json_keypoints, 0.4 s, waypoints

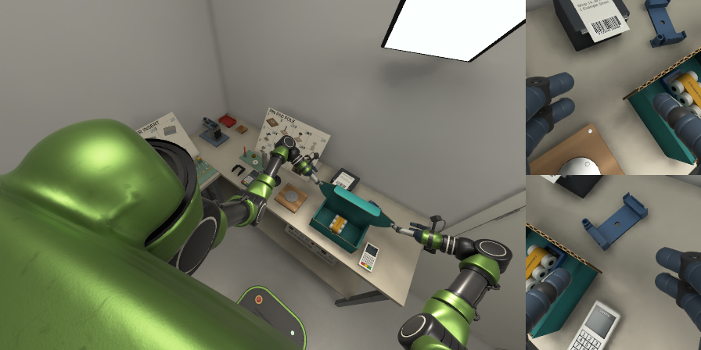R 686 -205 194, 47 49 -73, 61 -78 -14, 70, tips 0 -45 146, 12 43 146, -12 43 146. L 686 194 194, 47 -50 -73, -61 -78 14, 65, tips 0 42 146, 12 -40 147, -12 -40 147. Base. Camera 94 48 928, 47 39 -79, 64 -77 0
{"right": {"points": [629.4, -264.2, 282.3, 658.2, -169.8, 200.5, 713.2, -240.2, 188.3], "thumb": [0.0, -44.6, 145.7], "index": [11.5, 42.8, 146.4], "middle": [-11.5, 42.7, 146.2]}, "left": {"points": [629.9, 253.7, 281.7, 660.1, 160.9, 199.9, 712.2, 227.2, 188.2], "thumb": [0.0, 42.1, 145.7], "index": [11.5, -40.3, 146.8], "middle": [-11.5, -40.0, 146.6]}, "base": [0.0, 0.0, 0.000]}

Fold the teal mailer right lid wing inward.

{"right": {"points": [630.1, -251.9, 278.3, 660.6, -159.6, 196.1, 712.1, -225.7, 184.6], "thumb": [0.0, -40.6, 145.7], "index": [11.5, 38.8, 146.4], "middle": [-11.5, 37.7, 146.2]}, "left": {"points": [630.9, 240.2, 277.6, 662.9, 149.8, 195.2, 711.8, 212.1, 184.5], "thumb": [0.0, 38.1, 145.7], "index": [11.5, -36.3, 146.8], "middle": [-11.5, -36.0, 146.6]}, "base": [-0.1, 0.1, 0.000]}
